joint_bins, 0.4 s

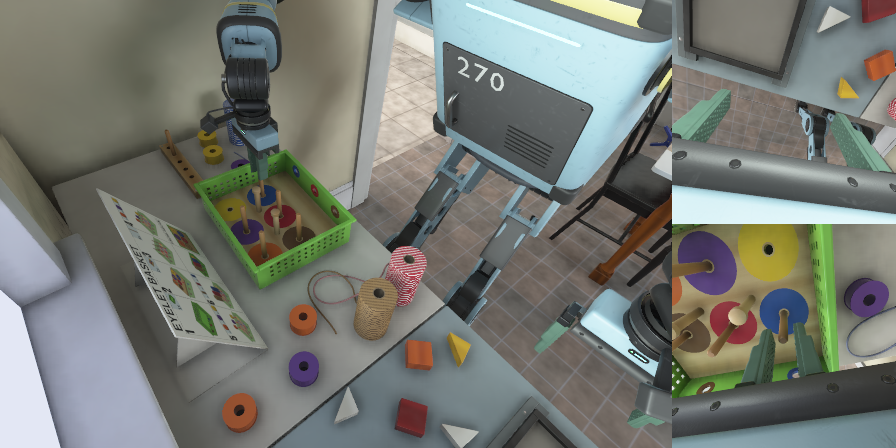R joints 86 69 -84 120 69 -75 59, 395 -336 782, 1 1 -100, -11 -99 -1, 22. L joints 54 68 -34 132 73 -100 52, 358 332 867, 0 0 -100, 0 -100 0, 110. Torso joints 412. Base. Camera 726 223 1327, -48 -46 -75, -73 68 6

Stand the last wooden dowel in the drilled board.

135 148 141 106 152 126 83 51 128 128 128 128 128 128 128 255 128 128 128 128
